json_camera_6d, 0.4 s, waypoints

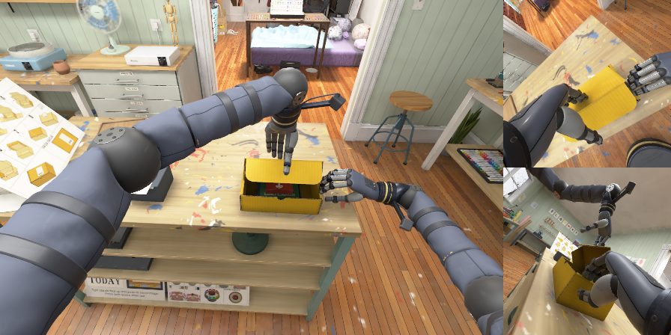R 220 79 698, -79 31 53, -57 -69 -45, 25, tips 15 27 124, 21 67 125, 4 67 125, -13 68 122, -28 69 109. L 89 -14 627, -1 92 40, -6 40 -92, 82, tips 15 -1 126, 21 -97 127, 4 -99 125, -13 -102 122, -28 -97 106. Base. Head -1 42. Camera 593, 0 -75 -67
{"right": {"position": [0.220, 0.079, 0.698], "rotation": [-0.228, 0.657, -0.718, -0.569, -0.689, -0.450], "gripper": 0.025, "thumb": [0.015, 0.027, 0.124], "index": [0.021, 0.067, 0.125], "middle": [0.004, 0.067, 0.125], "ring": [-0.013, 0.068, 0.122], "little": [-0.028, 0.069, 0.109]}, "left": {"position": [0.089, -0.014, 0.627], "rotation": [0.998, 0.037, -0.048, -0.059, 0.395, -0.917], "gripper": 0.082, "thumb": [0.015, -0.001, 0.126], "index": [0.021, -0.097, 0.127], "middle": [0.004, -0.099, 0.125], "ring": [-0.013, -0.102, 0.122], "little": [-0.028, -0.097, 0.106]}, "base": [0.000, 0.000, 0.000], "head": [-0.019, 0.731]}

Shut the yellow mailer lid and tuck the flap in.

{"right": {"position": [0.221, 0.087, 0.705], "rotation": [-0.229, 0.649, -0.726, -0.583, -0.688, -0.432], "gripper": 0.010, "thumb": [0.014, 0.027, 0.124], "index": [0.020, 0.066, 0.126], "middle": [0.005, 0.051, 0.119], "ring": [-0.013, 0.068, 0.122], "little": [-0.028, 0.070, 0.109]}, "left": {"position": [0.090, -0.013, 0.630], "rotation": [0.998, 0.040, -0.046, -0.058, 0.377, -0.924], "gripper": 0.075, "thumb": [0.015, -0.006, 0.126], "index": [0.021, -0.096, 0.127], "middle": [0.004, -0.097, 0.125], "ring": [-0.013, -0.101, 0.122], "little": [-0.028, -0.096, 0.106]}, "base": [0.000, 0.000, 0.000], "head": [-0.018, 0.731]}
